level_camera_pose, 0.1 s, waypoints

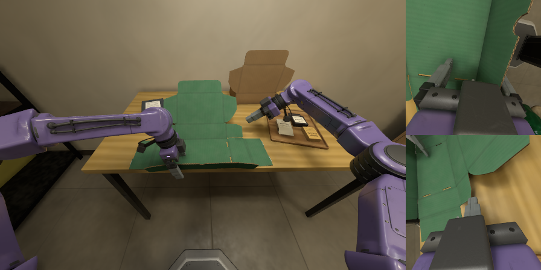R 218 381 516, -74 67 4, 10 5 99, 0. L -86 437 305, 21 98 -1, 1 -2 -100, 93. Base. Head -1 43. Camera 455, 0 68 73, 100 0 0
R555595379426567504510505599000 L478609326521598499501498400093 B500500500 E500500

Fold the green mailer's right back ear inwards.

R552605379440580505501495600000 L478612326522597496501495400094
